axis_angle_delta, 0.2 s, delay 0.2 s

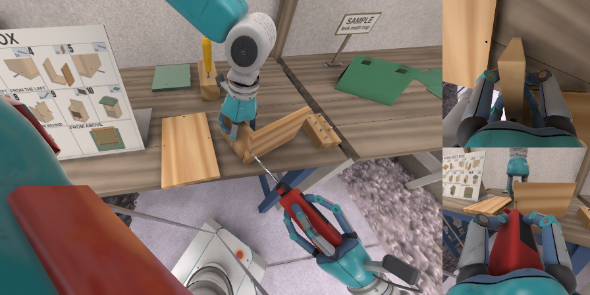R 285 -46 912, 39 92 1, 65 -28 -70, 34, tips 0 -24 122, 22 0 122, 0 23 122, -25 0 122. L 377 165 912, -3 3 -100, 93 36 -2, 17, tips 0 14 121, 16 0 122, 0 -16 123, -16 0 122. Base. Head 35 55. Camera 135 41 1224, 47 33 -82, 57 -82 0

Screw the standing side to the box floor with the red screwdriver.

right position: 0.2 0.6 0.2; rotation: 0.17 0.95 0.24 0.3; gripper: 1.9; thumb: -0.1 3.9 -3.0; index: -4.4 -0.1 -4.6; middle: -0.5 -4.7 -5.2; ring: 5.2 -0.1 -5.4
left position: -0.3 -0.7 0.0; rotation: -0.94 0.14 -0.30 0.8; gripper: 0.1; thumb: 0.0 -3.2 -2.6; index: -4.4 -0.2 -5.5; middle: 0.0 4.5 -6.3; ring: 4.5 -0.2 -5.6
